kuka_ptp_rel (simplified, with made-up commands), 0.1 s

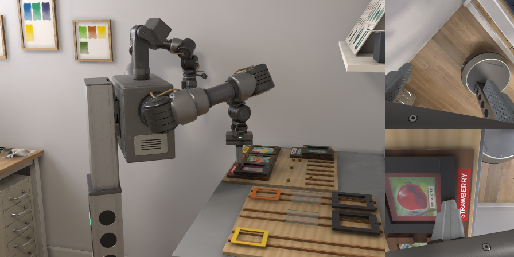R joints 105 -5 -111 97 -66 12 121, 453 25 65, 0 0 -100, -95 33 0, 0. L joints -10 125 10 116 -71 29 127, 375 515 231, 0 0 -100, 0 -100 0, 110. Torso joints 720. Base. Camera -221 -1693 650, 26 94 -23, 96 -27 -1

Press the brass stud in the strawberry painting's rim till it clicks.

R: PTP_REL {A1 -0.43, A2 -0.09, A3 -0.24, A4 -0.24, A5 0.13, A6 -0.33, A7 -0.16}
L: PTP_REL {A1 -0.07, A2 0.04, A3 0.02, A4 -0.10, A5 0.01, A6 0.04, A7 -0.05}
